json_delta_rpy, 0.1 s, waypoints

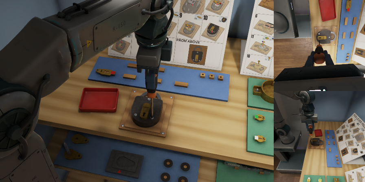R 391 -141 1062, 0 0 -100, 100 5 0, 31. Camera -93 -257 1584, 63 21 -75, 25 -97 -6

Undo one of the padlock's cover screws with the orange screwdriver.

{"arm": {"position": {"x": 2.2, "y": 2.0, "z": -4.0}, "rotation": {"roll": 0.3, "pitch": 0.3, "yaw": 44.8}, "grip": 0.00}}
